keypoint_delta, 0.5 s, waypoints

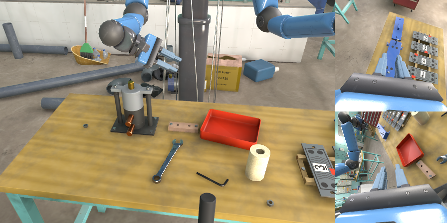R 17 391 817, 86 50 5, -37 71 -60, 26. L 687 419 801, 70 71 -2, -3 0 -100, 26. Base. Camera 662, -1 58 81, 100 2 0

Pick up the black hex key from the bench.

R496501499501500500501500500 L496499499501499499501499499 B526441383
